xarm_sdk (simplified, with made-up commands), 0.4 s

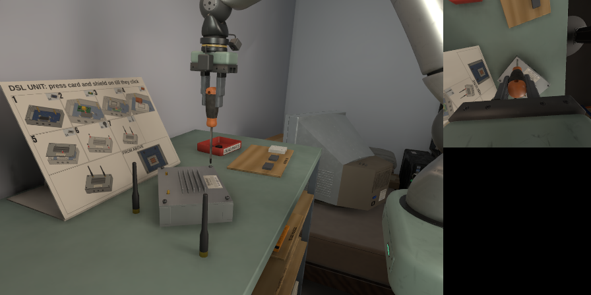R 566 -31 225, 0 0 -100, -99 14 0, 31. Base. Camera 228 651 322, 39 -88 -28, -91 -42 4
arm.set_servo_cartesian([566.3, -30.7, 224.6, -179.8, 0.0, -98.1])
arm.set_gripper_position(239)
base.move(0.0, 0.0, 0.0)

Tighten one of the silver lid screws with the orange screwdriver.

arm.set_servo_cartesian([564.4, -30.1, 225.0, -179.9, 0.1, -43.1])
arm.set_gripper_position(168)
base.move(0.0, -0.1, 0.0)
